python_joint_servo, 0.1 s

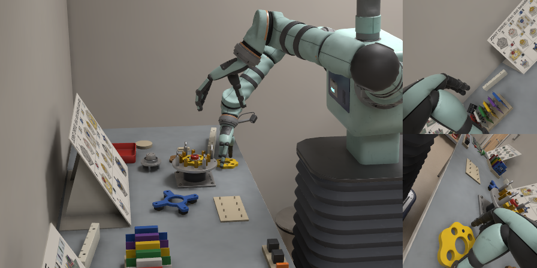R joints 25 87 -64 103 138 -30 -75, 331 -371 18, 1 1 -100, 45 89 1, 59, tips 12 -9 104, 12 87 104, 5 37 62. L joints 100 88 -70 126 110 -91 91, 437 239 405, 0 0 -100, -100 0 0, 81, tips 13 10 103, 18 -89 104, 3 -90 105. Torso joints 307. Base. Camera 646 1688 859, -11 -94 -34, -99 11 0
right.servo_j([0.428, 1.512, -1.125, 1.790, 2.404, -0.518, -1.305])
right.gripper.move(0.059)
right.move_thumb(0.012, -0.009, 0.104)
right.move_index(0.012, 0.087, 0.104)
right.move_middle(0.005, 0.037, 0.062)
left.servo_j([1.737, 1.541, -1.226, 2.200, 1.921, -1.593, 1.589])
left.gripper.move(0.081)
left.move_thumb(0.013, 0.010, 0.103)
left.move_index(0.018, -0.089, 0.104)
left.move_middle(0.003, -0.090, 0.105)
torso.move(0.307)
base.move(0.000, 0.000, 0.000)

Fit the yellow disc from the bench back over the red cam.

right.servo_j([0.422, 1.495, -1.122, 1.771, 2.405, -0.524, -1.314])
right.gripper.move(0.058)
right.move_index(0.012, 0.088, 0.105)
